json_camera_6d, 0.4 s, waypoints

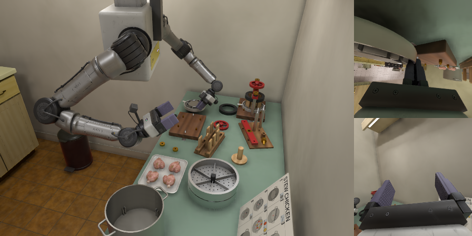R -22 -20 953, 85 -52 -11, 17 46 -87, 94. L 145 -69 1714, -63 76 12, 43 48 -76, 3. Base. Camera 1757, 0 -84 -54
{"right": {"position": [-0.022, -0.020, 0.953], "rotation": [-0.501, -0.722, -0.478, 0.172, 0.458, -0.872], "gripper": 0.094}, "left": {"position": [0.145, -0.069, 1.714], "rotation": [0.642, 0.428, 0.636, 0.433, 0.482, -0.762], "gripper": 0.003}, "base": [0.000, 0.000, 0.000]}

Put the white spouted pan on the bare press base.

{"right": {"position": [-0.022, -0.019, 0.954], "rotation": [-0.501, -0.722, -0.478, 0.172, 0.459, -0.872], "gripper": 0.094}, "left": {"position": [0.140, -0.076, 1.645], "rotation": [0.584, 0.376, 0.719, 0.551, 0.467, -0.692], "gripper": 0.000}, "base": [0.000, 0.000, 0.000]}
